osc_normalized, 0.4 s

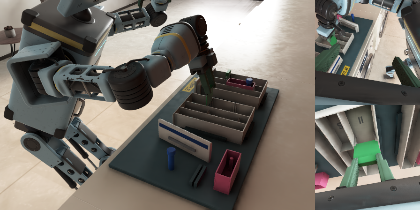R 579 -179 119, 32 -15 -94, 42 91 0, 35. L 374 90 341, -7 -84 -54, -95 21 -21, 110. Base. Camera 488 -1032 593, -9 84 -54, 100 8 -3

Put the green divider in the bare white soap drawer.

[0.000, 0.000, -0.114, 0.000, 0.000, 0.000, 0.46, 0.000, 0.000, 0.000, 0.000, 0.000, 0.000, -1.00, 0.000, 0.000, 0.000]
